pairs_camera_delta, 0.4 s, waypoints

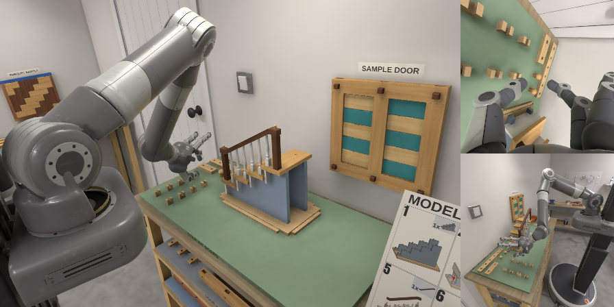R -132 47 1226, 40 25 88, 19 -96 19, 39, tips 0 -32 176, 30 123 159, 0 30 178, -30 124 157. Base. Camera 647, -11 -91 -41

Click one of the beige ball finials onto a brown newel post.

position x=+29 y=-14 z=+24 rotation rx=-8.1 ry=-1.1 rz=+17.5 grip=-1 thumb thumb_x=+0 thumb_y=+0 thumb_z=+0 index index_x=+0 index_y=+3 index_z=-2 middle middle_x=+0 middle_y=+0 middle_z=+0 ring ring_x=+0 ring_y=+0 ring_z=+0 | base forward=+0 left=+0 turn_left=+0.0
